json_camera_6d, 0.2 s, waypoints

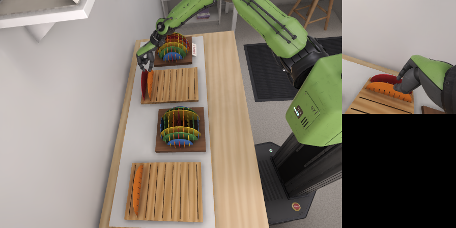R -118 -219 1000, 5 76 65, -99 -7 15, 4, tips 15 33 125, 15 61 126, 6 43 74, -10 41 66. Base. Camera 843, -15 -52 -84
{"arm": {"position": [-0.118, -0.219, 1.000], "rotation": [-0.158, 0.649, -0.744, -0.986, -0.067, 0.150], "gripper": 0.004, "thumb": [0.015, 0.033, 0.125], "index": [0.015, 0.061, 0.126], "middle": [0.006, 0.043, 0.074], "ring": [-0.010, 0.041, 0.066]}, "base": [0.000, 0.000, 0.000]}

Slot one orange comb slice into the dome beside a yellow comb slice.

{"arm": {"position": [-0.116, -0.212, 1.012], "rotation": [-0.151, 0.646, -0.748, -0.987, -0.059, 0.148], "gripper": 0.005, "thumb": [0.015, 0.032, 0.125], "index": [0.015, 0.061, 0.126], "middle": [0.006, 0.043, 0.073], "ring": [-0.010, 0.041, 0.066]}, "base": [0.000, 0.000, -0.001]}
